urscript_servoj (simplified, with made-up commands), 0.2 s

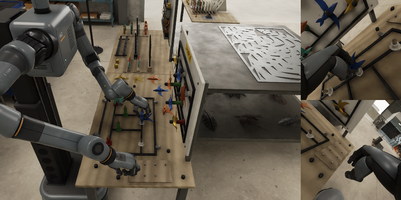R joints -31 90 -17 115 32 -13 47, 421 -442 131, 2 0 -100, 99 17 2, 26, tips 16 25 124, 25 68 125, 6 68 124, -13 40 66. L joints 13 13 -60 93 -19 -72 68, 477 -31 67, 5 2 -100, -100 2 -5, 16, tips 17 -31 123, 25 -63 124, 6 -63 124, -14 -42 56. Torso joints 774. Base. Camera 485 -966 913, 3 79 -62, 100 -1 4
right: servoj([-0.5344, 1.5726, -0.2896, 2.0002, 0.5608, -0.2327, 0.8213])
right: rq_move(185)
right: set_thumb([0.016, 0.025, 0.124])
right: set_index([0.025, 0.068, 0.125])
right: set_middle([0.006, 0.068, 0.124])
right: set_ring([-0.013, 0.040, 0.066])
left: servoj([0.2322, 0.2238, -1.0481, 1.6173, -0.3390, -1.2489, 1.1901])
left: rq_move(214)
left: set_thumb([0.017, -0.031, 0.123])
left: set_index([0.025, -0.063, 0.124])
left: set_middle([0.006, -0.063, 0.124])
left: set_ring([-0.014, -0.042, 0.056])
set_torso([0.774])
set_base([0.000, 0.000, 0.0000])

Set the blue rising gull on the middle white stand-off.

right: servoj([-0.5354, 1.5723, -0.2886, 2.0006, 0.5602, -0.2329, 0.8216])
right: rq_move(184)
right: set_index([0.026, 0.067, 0.125])
left: servoj([0.2275, 0.2201, -1.0542, 1.5810, -0.3506, -1.2170, 1.2094])
left: rq_move(252)
left: set_thumb([0.017, -0.035, 0.122])
left: set_index([0.025, -0.060, 0.124])
left: set_middle([0.006, -0.060, 0.124])
left: set_ring([-0.013, -0.042, 0.057])
set_base([0.000, 0.000, 0.0001])
